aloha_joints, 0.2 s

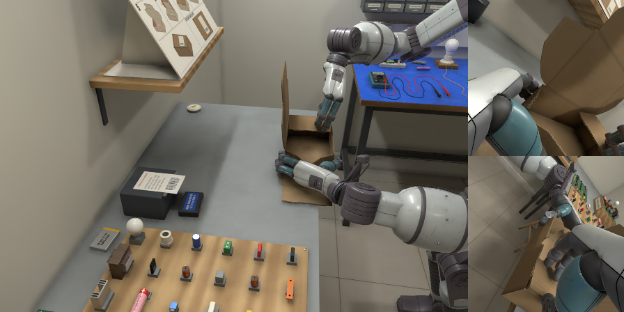R joints 40 46 -37 124 62 -69 -43, 531 -112 884, 27 -4 -96, 4 100 -3, 40, tips 14 40 147, 30 110 155, 6 90 152. L joints 10 12 -1 105 82 -51 9, 568 70 837, 0 -97 -24, -100 0 0, 119, tips 25 17 148, 32 -142 144, 8 -142 148. Torso joints 513. Base. Camera 626 1034 1467, 14 -82 -55, -99 -17 -1
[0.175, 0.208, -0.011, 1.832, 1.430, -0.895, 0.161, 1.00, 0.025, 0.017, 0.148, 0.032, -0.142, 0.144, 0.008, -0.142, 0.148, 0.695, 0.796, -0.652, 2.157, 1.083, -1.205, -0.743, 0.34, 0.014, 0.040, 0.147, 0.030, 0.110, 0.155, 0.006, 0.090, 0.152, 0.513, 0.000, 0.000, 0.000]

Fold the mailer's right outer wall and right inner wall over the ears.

[0.182, 0.210, -0.009, 1.832, 1.434, -0.899, 0.158, 1.00, 0.021, -0.007, 0.153, 0.030, -0.129, 0.149, 0.006, -0.129, 0.150, 0.667, 0.814, -0.615, 2.151, 1.152, -1.140, -0.786, 0.20, 0.023, 0.052, 0.147, 0.029, 0.082, 0.152, 0.006, 0.087, 0.153, 0.511, 0.000, 0.000, -0.001]
